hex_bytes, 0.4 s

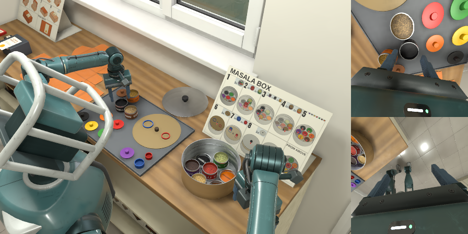R 184 745 439, 0 100 0, 43 0 -90, 110. L -243 955 1137, 1 100 0, -95 0 -31, 61. Base. Camera 1035, 0 69 73, 100 0 0

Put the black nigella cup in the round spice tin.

8008008008008008000007F57F29898087E9803622800800800
